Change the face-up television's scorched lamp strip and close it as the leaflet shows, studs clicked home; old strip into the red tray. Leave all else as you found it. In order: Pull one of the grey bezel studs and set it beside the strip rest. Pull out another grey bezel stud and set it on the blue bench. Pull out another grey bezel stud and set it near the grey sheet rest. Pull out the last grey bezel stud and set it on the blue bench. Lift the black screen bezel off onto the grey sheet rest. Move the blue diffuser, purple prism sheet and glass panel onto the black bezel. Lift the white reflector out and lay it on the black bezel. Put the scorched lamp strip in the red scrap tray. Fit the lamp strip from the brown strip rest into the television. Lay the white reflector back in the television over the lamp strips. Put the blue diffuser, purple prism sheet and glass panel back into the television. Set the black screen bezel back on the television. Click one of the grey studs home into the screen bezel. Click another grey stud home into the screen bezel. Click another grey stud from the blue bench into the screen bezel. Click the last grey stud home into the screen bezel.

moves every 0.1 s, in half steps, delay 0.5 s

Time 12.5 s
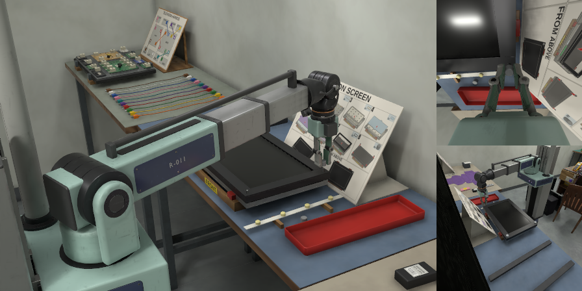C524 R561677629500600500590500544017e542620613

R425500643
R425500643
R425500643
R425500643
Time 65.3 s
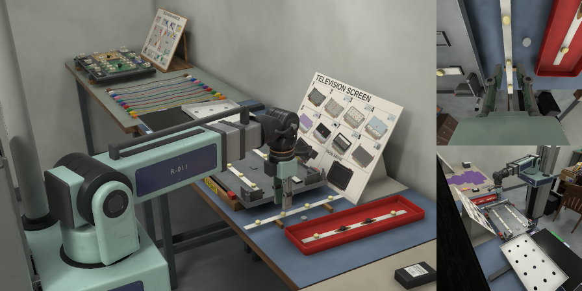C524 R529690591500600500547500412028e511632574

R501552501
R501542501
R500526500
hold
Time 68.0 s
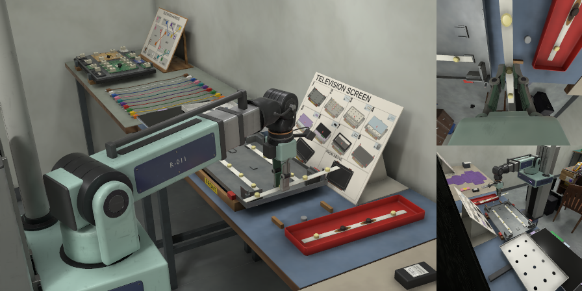C524 R528676595499600500557500418015e511620578

R484500572500444500500
R486500571501446499500
R486500571500446500500
R486500571501446501500
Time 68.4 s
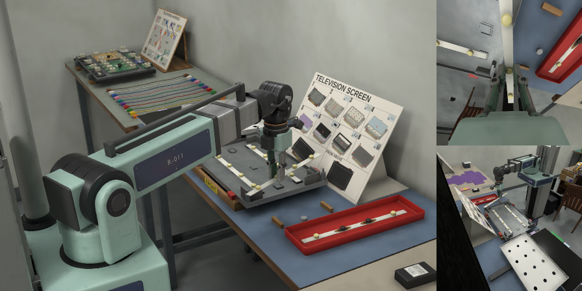C524 R526676606500600500578500437015e510620588

R484500572501446501500
R484500572501446501500
R484500572501446499500
R484500572501444499500
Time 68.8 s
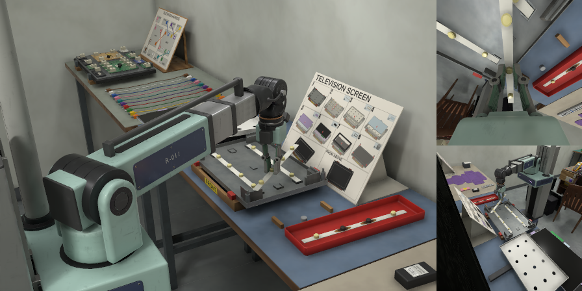C524 R524676617500600500593500462015e508620598

R484500572500444500500
R486500571500444500500
R486500571500446500500
R486504568500448500500
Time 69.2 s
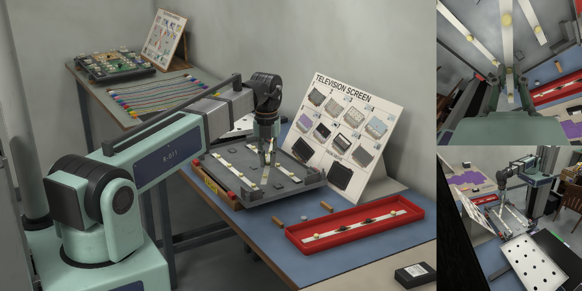C524 R521676628500600500600500490015e507620608

R487512564500452500500
R489534551500462500500
R493556535501474501500
R496568518
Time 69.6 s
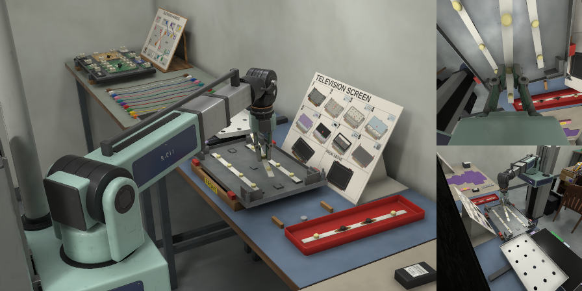C524 R519676639500600500598500520015e506620618

R497568508
R500550503
hold
R500512500
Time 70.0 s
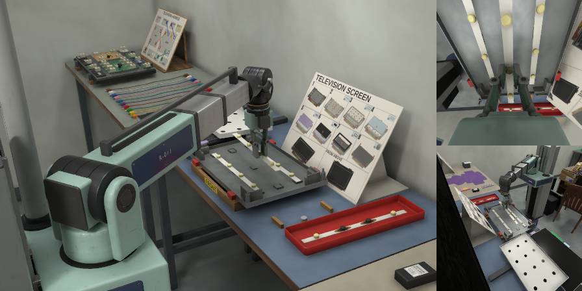C524 R517680647500600499591500541015e504623626

hold
hold
hold
R500504500
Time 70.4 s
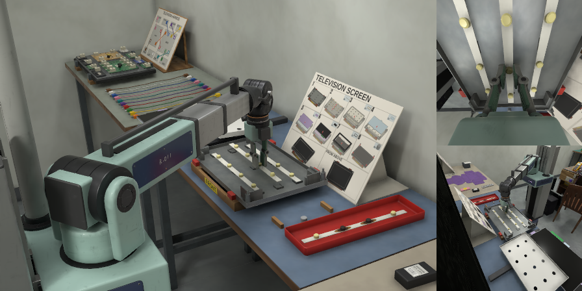C524 R517688649499600500590501543015e505631627

R500510500
R499516499
R499518499
R500516500
R500514500
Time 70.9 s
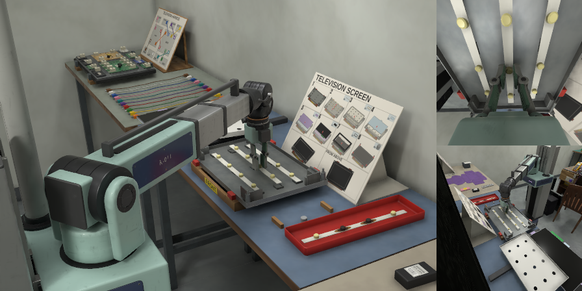C524 R517689649499600500590500543015e505631627

hold
hold
hold
R500504500500500500500
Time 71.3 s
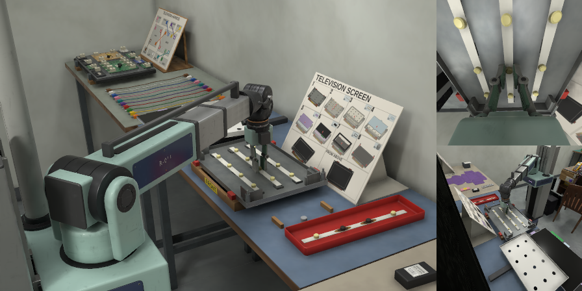C524 R517691648499600500590501543015e504633627

R500500500500500500512
hold
hold
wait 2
R500498500
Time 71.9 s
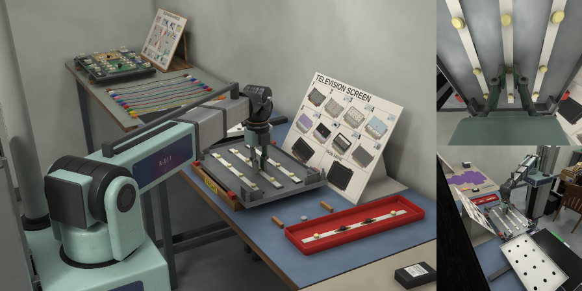C524 R517692648500600499590500543015e504634627

R500496500
hold
hold
hold
hold
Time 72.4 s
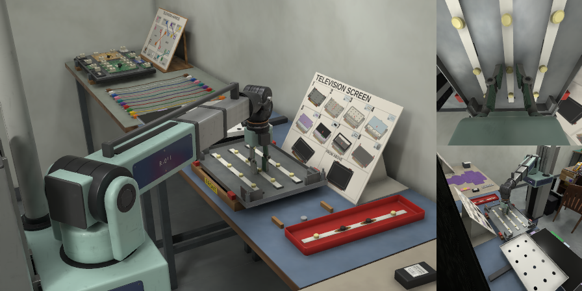C524 R517692648500600499590500543027e504634627

R500472500
R500446503
R494418511
R486410528500500500489
R470428561
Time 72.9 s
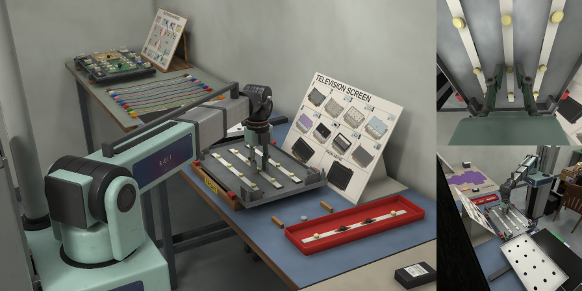C524 R517691648500600499590500543027e504633627

R455454591499500501500
R445478615
R438492627499500504500
R435498633
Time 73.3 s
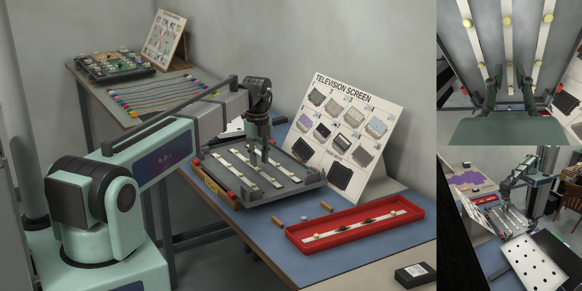C524 R516682650500600500590500543027e504625628

R432500636
R432500636500500503500
R432500636500500503500
R434500634499500504500
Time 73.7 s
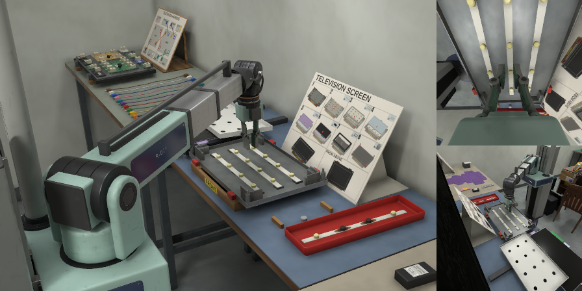C524 R509676665499600499590501543016e498620643

R431500634
R434500634
R432500636500500503500
R432500636
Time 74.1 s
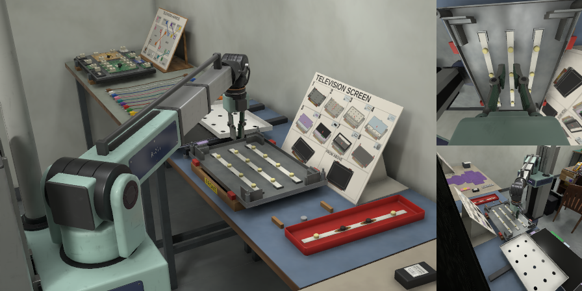C524 R498676685498600498590503543016e491620663

R432500636499500504500
R431500634
R434500634499500504500
R432500636
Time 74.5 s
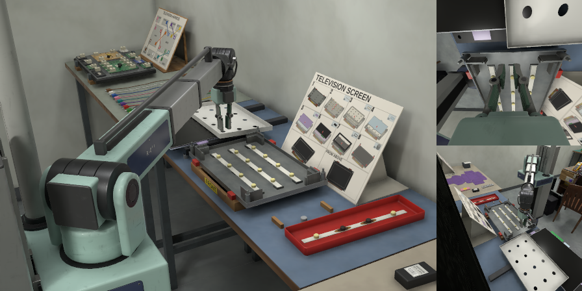C524 R488676706496600497590504543016e483620683

R436502632500500503500
R445514609
R459524581
R475524548
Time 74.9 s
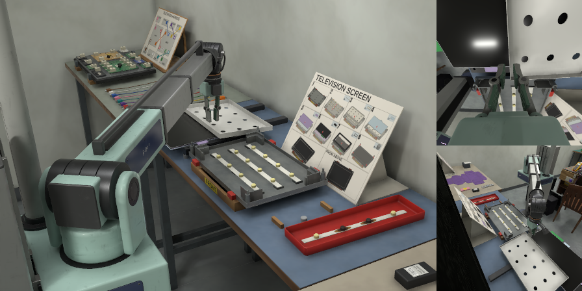C524 R477676726495600497590506543016e475620704

R487516524501500501500
hold
hold
hold
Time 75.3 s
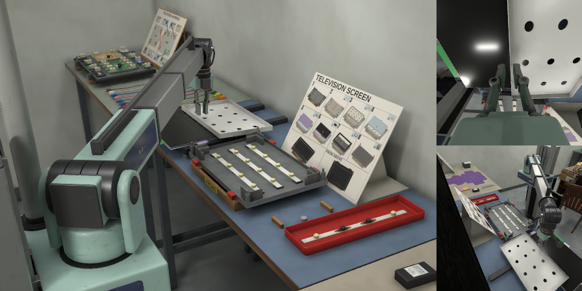C524 R468677744494600496590508543016e468621722

R500520500
R501536501499498501500
R501544501
R501538501
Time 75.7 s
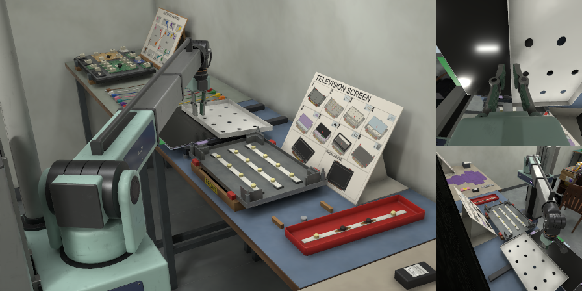C524 R467679747493600497590508543016e467623724

R501524499
hold
hold
R500502500
R500500500501500501484
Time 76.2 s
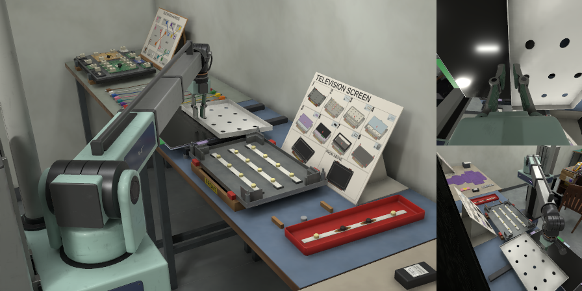C524 R467684747492600496589509544016e467628725

hold
hold
hold
hold
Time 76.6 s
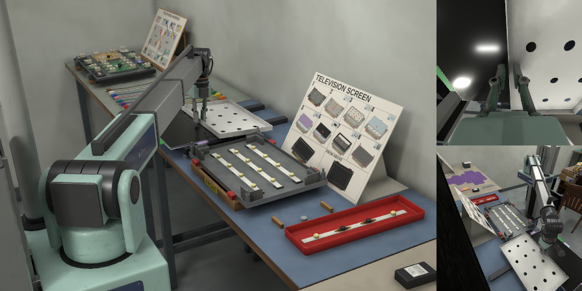C524 R467686747492600496589509544016e467629725

hold
hold
hold
R500486500500500497500
R500468500501500496500
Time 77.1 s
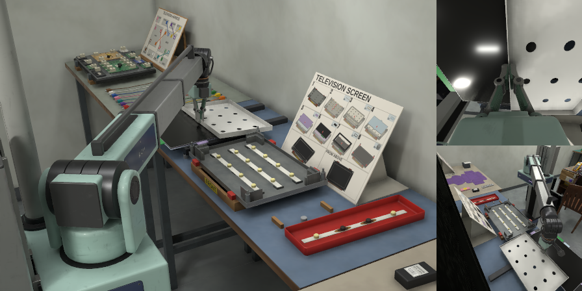C524 R467686747492600496589509544001e467629724

R500444500503500492500
R500430494507500487500
R503436466507500487500
R504454431506500489500
R506472395
R506486370
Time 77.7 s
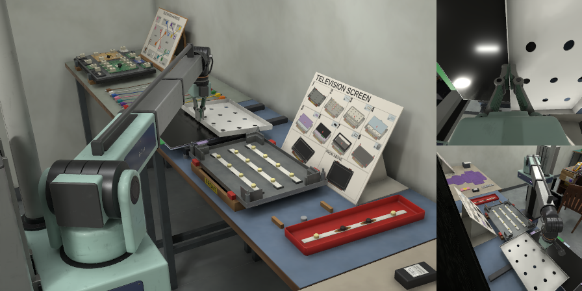C524 R467682747493600497589507544001e467626724

R507494357
R507498352
R510500352
R514500353
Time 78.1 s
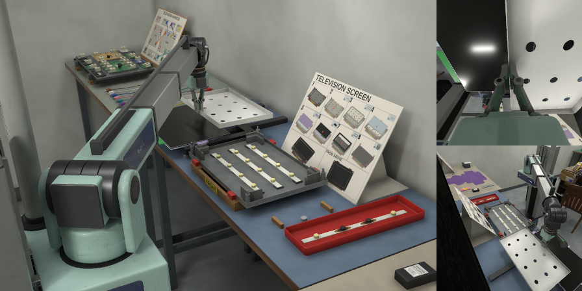C524 R468674739499600500590501544001e464618715

R520500353
R528500353
R535500354
R540500356
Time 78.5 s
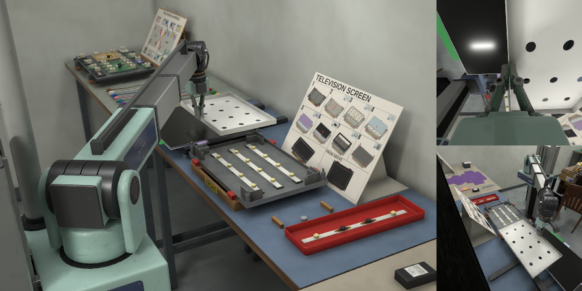C524 R469674717499600500590500544001e465618693

R542500359
R545500359
R545500359
R547500357
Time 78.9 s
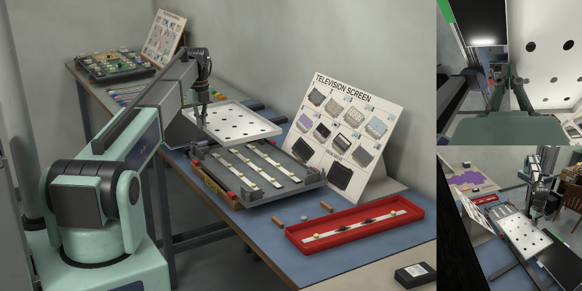C524 R473674695499600500590500544001e468618670

R547502357
R545504364
R538518385
R528532415
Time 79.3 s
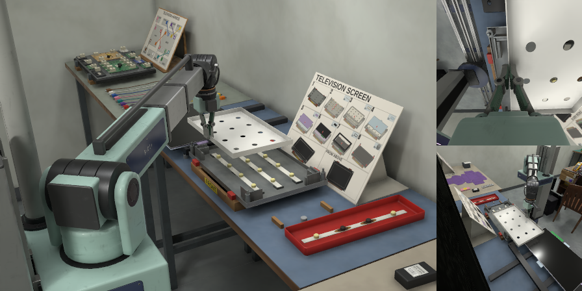C524 R480674673499600500590501544001e473618649

R518544448
R508546475
R503534489
hold
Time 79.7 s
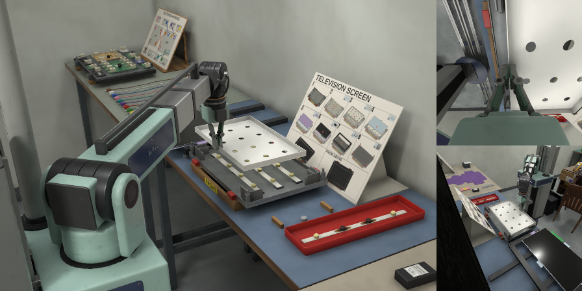C524 R487675652499600500590501544001e478619629

R500508500
hold
hold
R500500500
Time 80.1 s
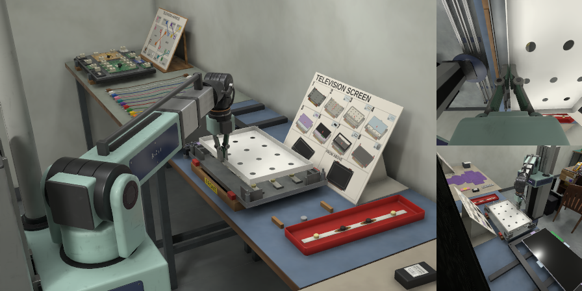C524 R489681646499600500590501544001e480624623

hold
R500510497501500496500
R500520497503502494500
R500534497
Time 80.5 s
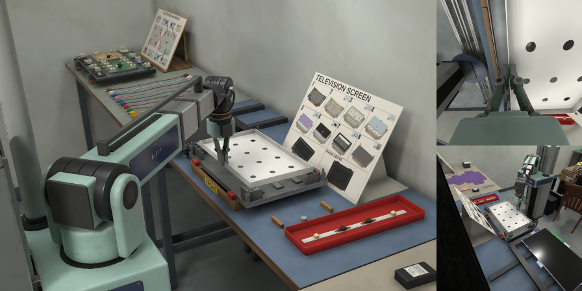C524 R489682646499600500590501544001e480625623

R500540500
R500536500
R500528500
R500516500
hold
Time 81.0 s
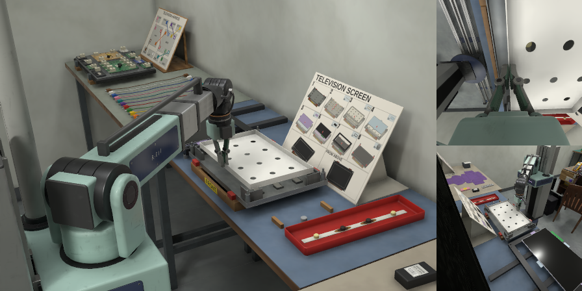C524 R489685646501600501590499544001e479628622

hold
hold
R500500500500500500510
hold
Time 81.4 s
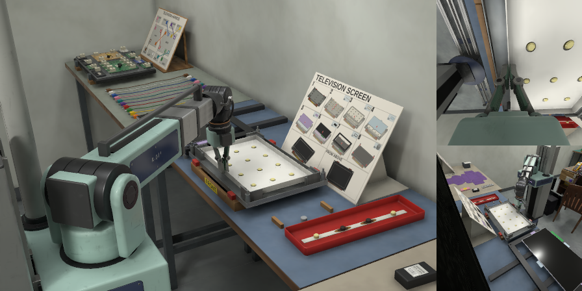C524 R489690646502600501590498543001e479632622

hold
hold
R500496500
R500472500501500496500
R497444503503500494500
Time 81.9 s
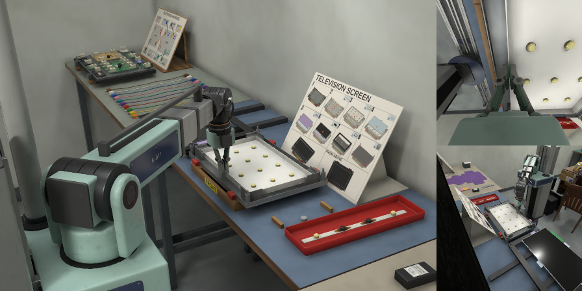C524 R489690646502600501590498543003e479632622

R480428514507500484500
R458428531511500477503
R425448555514500469500
R401470574518500462500
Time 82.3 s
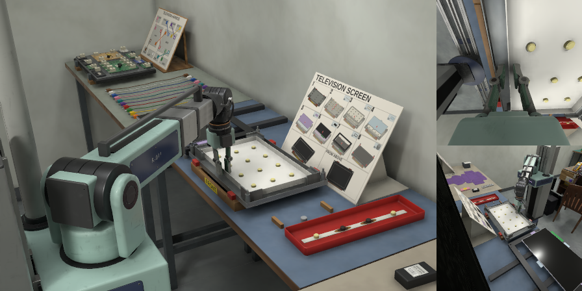C524 R489689646502600501590498543016e479631622

R384486585520500458500
R377494589521500456500
R374496592521498456500
R374498592521498456500
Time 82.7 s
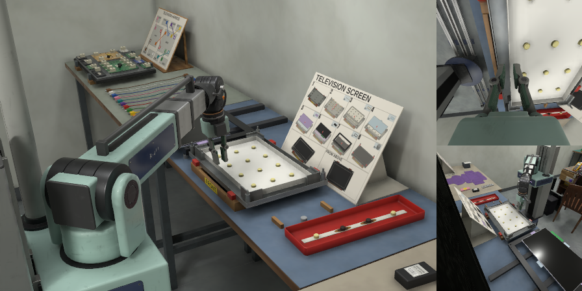C524 R484679649512599506589487543019e470623622

R374500595523498455500
R376502593523500455500
R378506596523500455500
R383510600523500455500
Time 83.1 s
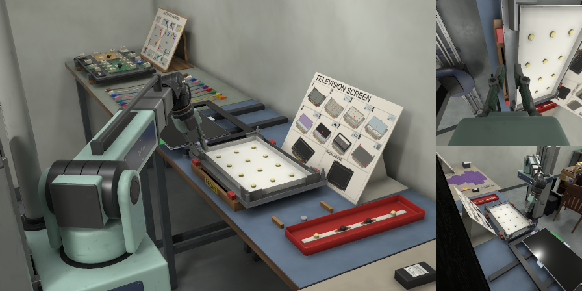C524 R466677662534593516584463540019e444624629

R387516605523498455500
R391522609523498455500
R395528610523498455500
R401534613523500455500
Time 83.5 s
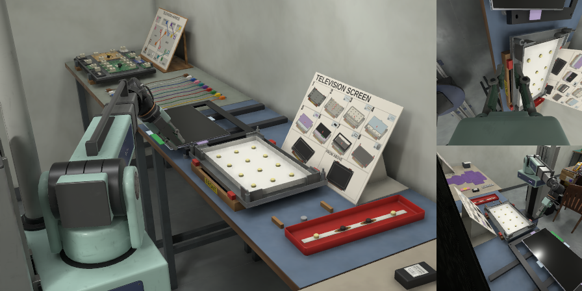C524 R448677676555580526572440535019e418631637

R402536615523500455500
R402538617524498453500
R402538617523498452500
R407538616523498452500
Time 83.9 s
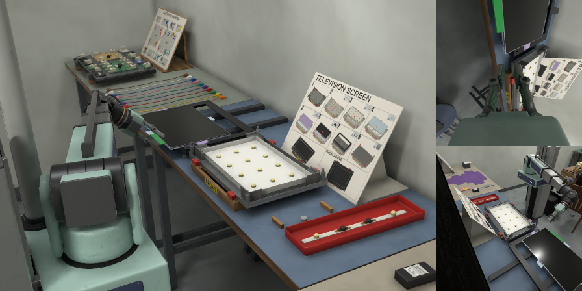C524 R431680693571561535555421527019e395643649

R419536609521500456500
R441532596520500460500
R480526576517500466500
R517520557514498472500
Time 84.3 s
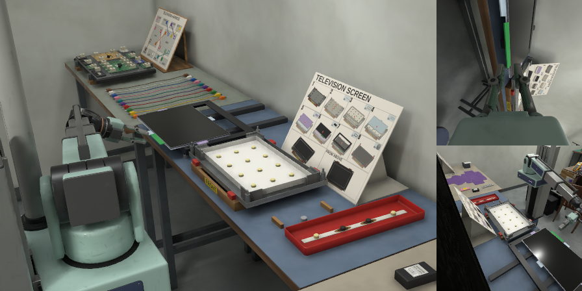C524 R416686710583537541533407516019e376660664

R540514540511498477500
R545508528508498483500
R534506517504500487500
hold
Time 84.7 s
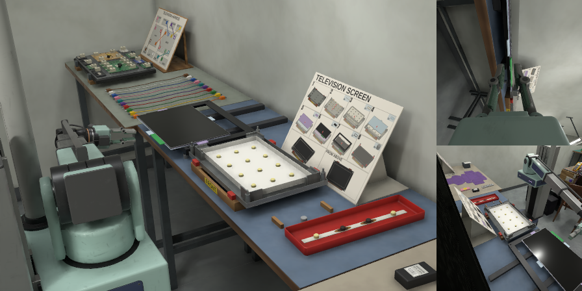C524 R405691726589513543512401506019e363677678

hold
hold
hold
hold
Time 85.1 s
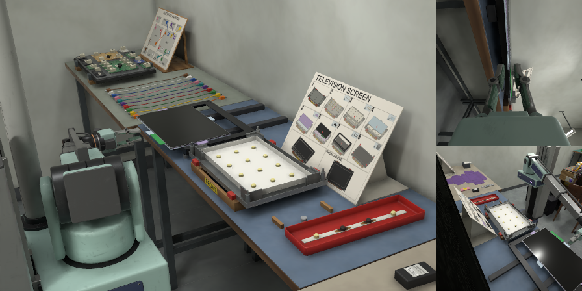C524 R410692731590502544502400501019e366683682

R513500507501500501500
R528502514
R550502524
R564500530
R569500532
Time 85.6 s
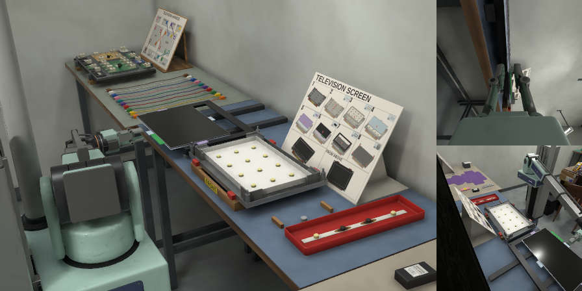C524 R412693731590500544500400500019e368686684

R569500532
R557500525
R540500520
R523500511
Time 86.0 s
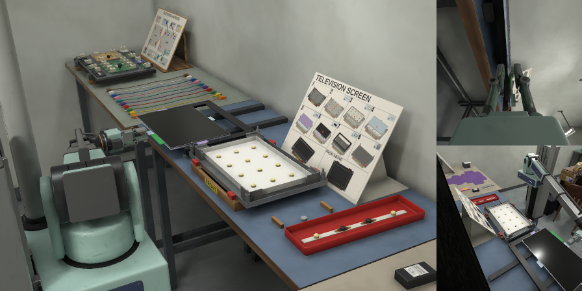C524 R418693734590500544500400500019e373686686

hold
hold
hold
R500500500500500500488
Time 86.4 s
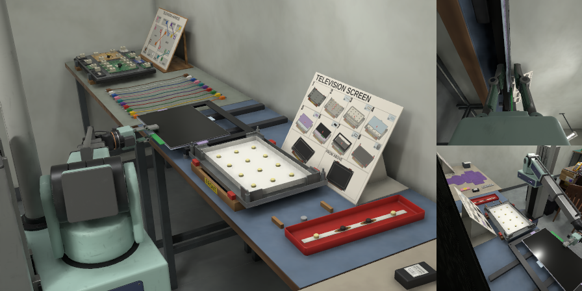C524 R427693739590500544500400500019e381686690

hold
hold
hold
hold
hold
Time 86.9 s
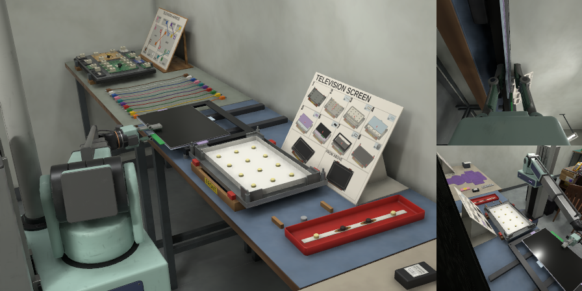C524 R428693739590500544500400500019e383686691

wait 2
R500494500503500497500
R500488500504500493500
R500468500506500489500
R500446500506500489500
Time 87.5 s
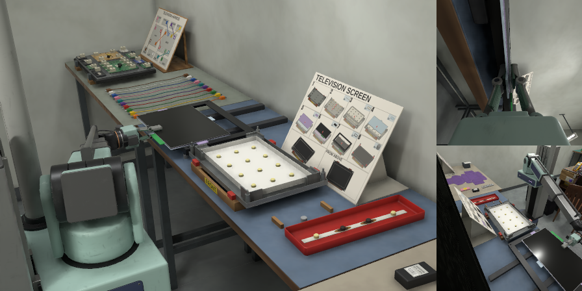C524 R428693739590500544500400500008e383686691

R500422497504500490500
R504410490
R517420469
R530438445
R547462417
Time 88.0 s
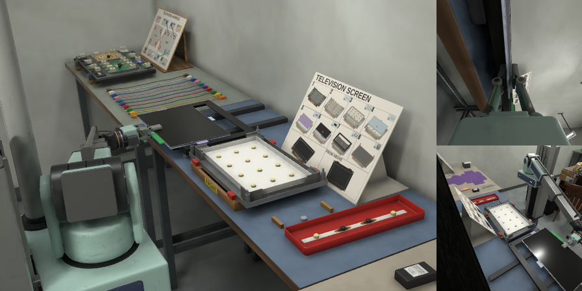C524 R428690740590497544497400499009e383685691

R559478395
R566488383
R571492378
R571494376
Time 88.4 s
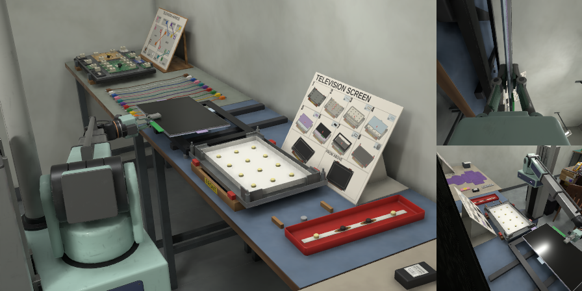C524 R430679737590496544496400499009e384675688

R571494376
R571494375
R571496376504502493500
R571496376
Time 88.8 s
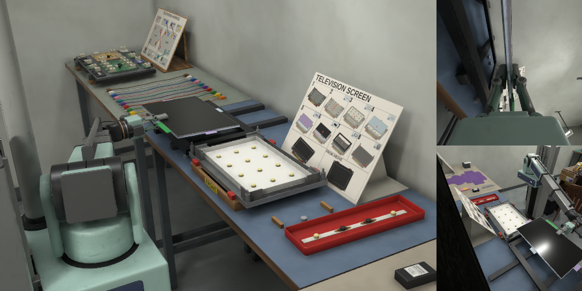C524 R440677720590496544496400498009e393673671

R569496377
R571494375
R571496376
R571496376
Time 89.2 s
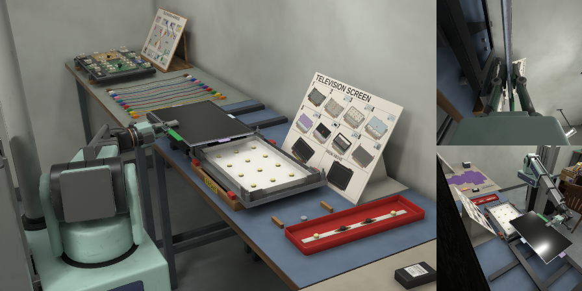C524 R451677702589496544496400498009e403672652

R571496376
R571494376
R571496376
R569494377
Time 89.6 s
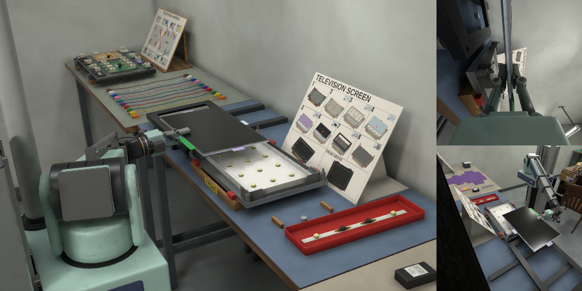C524 R462677683589495544495400498009e413672634

R568496378
R558506394
R547514414
R530526445
